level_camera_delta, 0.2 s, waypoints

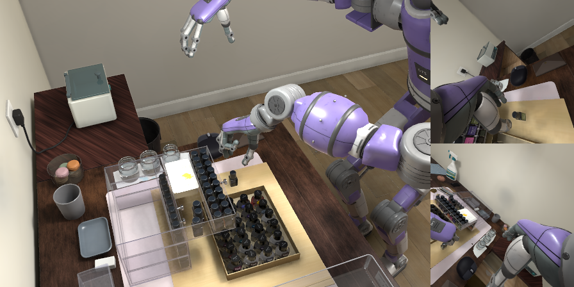R -33 532 932, 0 100 0, -87 0 -49, 96, tips 15 -12 123, 21 106 124, 4 106 125, -13 107 122. L 24 743 754, -15 97 -21, 78 -1 -62, 36, tips 15 -22 124, 24 -72 126, 7 -72 125, -10 -40 66. Camera 1525, -3 68 73, 100 4 0

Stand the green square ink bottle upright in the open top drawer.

R500500500 L494520499500500501500t500500500i500500500m500500500r500500500
